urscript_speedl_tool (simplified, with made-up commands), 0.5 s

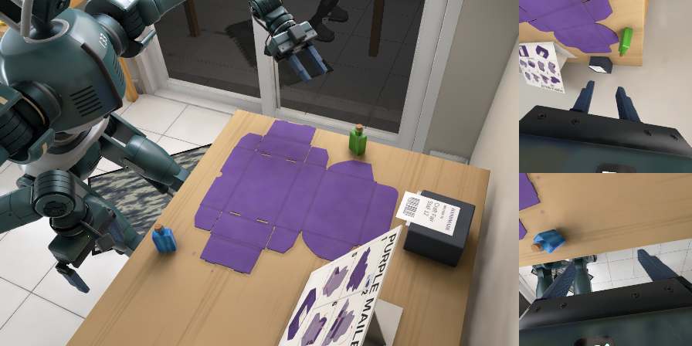R -377 734 449, 0 100 0, -38 0 -92, 110. L 76 649 889, 50 51 -70, 81 0 58, 40. Base. Camera 852, -7 74 66, 100 9 0

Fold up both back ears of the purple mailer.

right: speedl(in_tool([0.001, 0.000, 0.000, 0.00, 0.00, 0.00]), a=5)
right: rq_move(0)
left: speedl(in_tool([0.000, 0.000, 0.000, 0.00, 0.00, 0.00]), a=5)
left: rq_move(163)
set_base([0.007, 0.000, 0.000])
